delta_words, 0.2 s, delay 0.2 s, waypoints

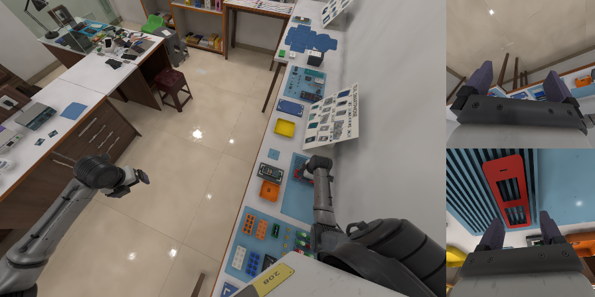R 464 839 255, 0 100 0, -37 0 -93, 66. L -341 561 125, 0 100 0, 88 0 48, 94. Base. Camera 889, 0 89 45, 100 0 0

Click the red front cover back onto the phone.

R right 30 down 2 near 2 tipaway 0 L right 0 B500500500
